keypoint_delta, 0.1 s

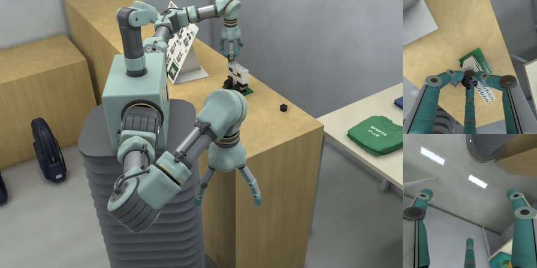R 26 757 793, 0 100 0, 88 0 48, 142, tips 0 -82 147, 71 41 147, -71 41 147. L 91 936 1867, 0 100 0, 87 0 49, 25, tips 0 20 145, 18 -11 145, -18 -10 145. Base. Camera 2048, -3 59 80, 100 5 0

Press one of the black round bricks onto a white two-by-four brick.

R500500500 L503502501487500495513500509t500479489i473516482m527516483 B500500500
